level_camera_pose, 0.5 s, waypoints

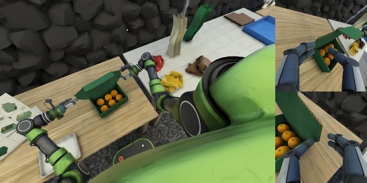R -125 715 573, -86 48 18, 8 -22 97, 35, tips 0 -26 146, 12 25 146, -12 25 147. L -411 660 307, 30 49 82, 89 -46 -4, 34, tips 0 26 145, 12 -25 147, -12 -25 146. Base. Head -29 60. Camera 1669, 0 87 49, 100 0 0
R469679393414548518508478597035t500500500i500500500m500500500 L397665327530549582589454496034t500500500i500500500m500500500 B500500500 E500500

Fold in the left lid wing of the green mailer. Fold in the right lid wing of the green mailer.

R470679393413546518507475597035i500500501 L394676335516561578597506475035m500500501
